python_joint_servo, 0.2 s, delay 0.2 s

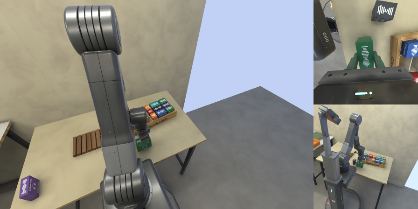R joints 16 35 130 0 15 -107, 284 -131 102, 0 0 -100, 100 1 0, 43. Torso joints 524. Base. Camera -94 -37 769, 64 -32 -70, -44 -90 0
arm.servo_j([0.277, 0.602, 2.272, 0.002, 0.262, -1.859])
arm.gripper.move(0.043)
torso.move(0.524)
base.move(0.000, 0.000, 0.000)

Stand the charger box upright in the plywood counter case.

arm.servo_j([0.301, 0.392, 2.103, 0.002, 0.640, -1.900])
arm.gripper.move(0.041)
